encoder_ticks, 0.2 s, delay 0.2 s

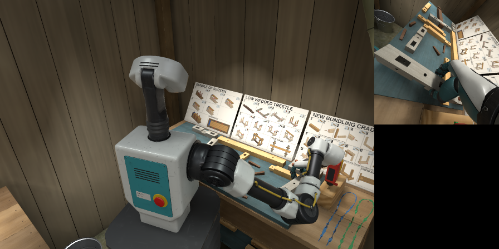R joints 24 43 84 74 -90 -57, 476 -411 115, -1 0 -100, 53 85 0, 34, tips 15 22 124, 23 71 125, 5 71 125, -10 43 56, -22 41 51. Torso joints 422. Base. Camera -611 -391 960, 80 38 -47, 40 -91 -7
2321,2540,3001,2888,1023,1403,34,15,22,124,23,71,125,5,71,125,-10,43,56,-22,41,51,422,0,0,2048

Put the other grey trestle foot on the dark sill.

2344,2533,2991,2867,1031,1456,19,19,59,110,21,51,119,5,52,118,-10,43,56,-21,41,52,422,0,0,2048
